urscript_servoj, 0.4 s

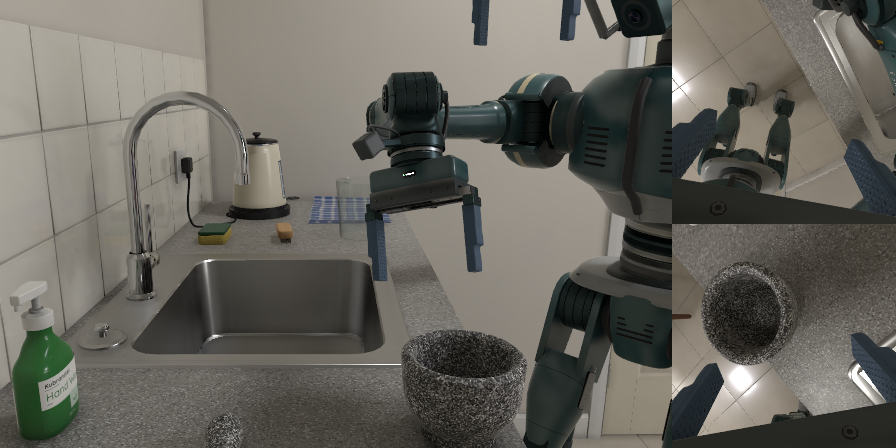R joints 90 24 -80 72 -92 76 -143, 607 -63 1073, 25 31 -92, 23 -94 -26, 110. L joints 148 -13 -125 46 -20 105 -131, 412 -65 1344, 0 0 -100, 0 -100 0, 110. Torso joints 435. Camera 1136 323 1277, -69 -69 -23, -71 70 0
servoj([1.5737, 0.4123, -1.3966, 1.2535, -1.5971, 1.3284, -2.5033]) # right
rq_move(0) # right
servoj([2.5851, -0.2209, -2.1794, 0.7993, -0.3447, 1.8246, -2.2919]) # left
rq_move(0) # left
set_torso([0.435])

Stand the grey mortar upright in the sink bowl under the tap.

servoj([1.6104, 0.3815, -1.4407, 1.2400, -1.6052, 1.3138, -2.4944]) # right
servoj([2.5856, -0.2238, -2.1820, 0.7926, -0.3419, 1.8291, -2.2943]) # left
set_torso([0.434])
